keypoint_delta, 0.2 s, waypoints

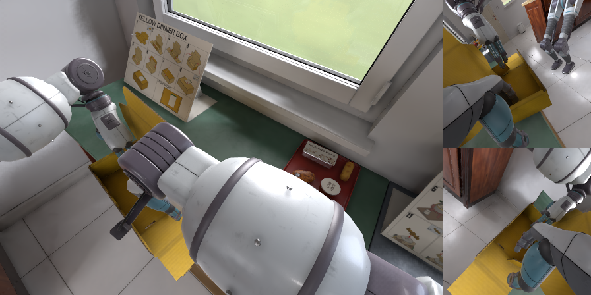R -107 486 219, 30 95 -4, -77 27 58, 68, tips 22 23 153, 31 98 155, 7 125 154. L -281 541 406, -5 100 5, -76 -7 65, 76, tips 21 -10 153, 30 -106 154, 6 -106 154. Base. Camera 1347, 4 76 65, 100 -6 0

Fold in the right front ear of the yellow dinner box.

R505475445478513473464500528t500484500i500511500m499505501 L504502498492497505501501502t500500500i500500500m500500500 B500500500
